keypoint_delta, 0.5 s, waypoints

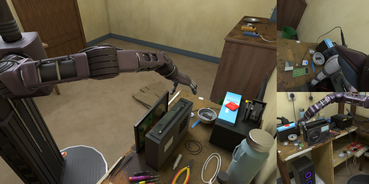R 185 486 639, 10 100 0, 99 -10 3, 81, tips 12 -9 103, 18 88 105, 4 88 106, -11 88 102, -24 87 86. Camera 1422, -2 60 80, 100 4 0

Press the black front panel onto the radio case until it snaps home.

R441473467544499506476499479t500516501i500478501m500476500r500476500l501485506
